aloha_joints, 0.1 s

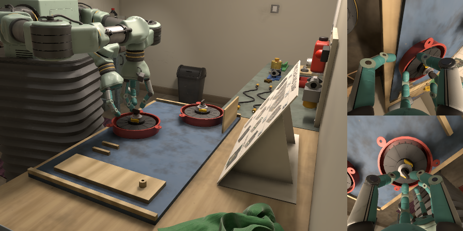R joints 89 42 -90 112 -126 110 35, 457 -191 106, 0 0 -100, -100 1 0, 26, tips 0 -21 146, 17 10 146, -18 11 146. L joints 84 -2 -103 118 -162 99 120, 385 -138 48, 42 -27 -87, 85 46 26, 51, tips 0 37 146, 27 -16 145, -29 -15 146. Torso joints 372. Base. Camera 767 -1119 452, -18 91 -37, 98 20 3
[1.460, -0.032, -1.795, 2.059, -2.828, 1.729, 2.096, 0.36, 0.000, 0.037, 0.146, 0.027, -0.016, 0.145, -0.029, -0.015, 0.146, 1.562, 0.739, -1.566, 1.958, -2.198, 1.915, 0.608, 0.18, 0.000, -0.021, 0.146, 0.017, 0.010, 0.146, -0.018, 0.011, 0.146, 0.372, 0.000, 0.000, 0.000]

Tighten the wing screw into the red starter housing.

[1.434, -0.020, -1.791, 2.041, -2.807, 1.703, 2.083, 0.34, 0.000, 0.033, 0.146, 0.028, -0.016, 0.145, -0.027, -0.016, 0.146, 1.630, 0.741, -1.661, 1.957, -2.124, 1.824, 0.009, 0.18, 0.000, -0.022, 0.146, 0.018, 0.010, 0.146, -0.018, 0.011, 0.146, 0.372, 0.000, 0.000, 0.000]
